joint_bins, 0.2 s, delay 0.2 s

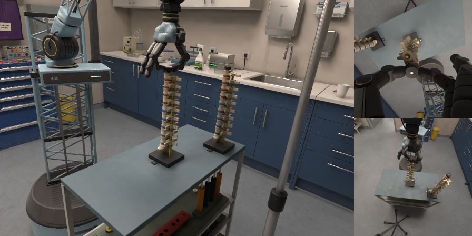R joints -35 30 -13 86 7 65 115, 708 309 391, 0 0 -100, -9 -100 0, 25, tips 0 -27 158, 30 95 176, 0 21 160, -30 98 176. Torso joints 572. Camera 1521 -140 557, -79 49 -36, 50 86 6

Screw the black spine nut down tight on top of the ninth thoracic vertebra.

118 129 113 129 136 129 190 16 128 128 128 128 128 128 128 128 128 128 128 128 128
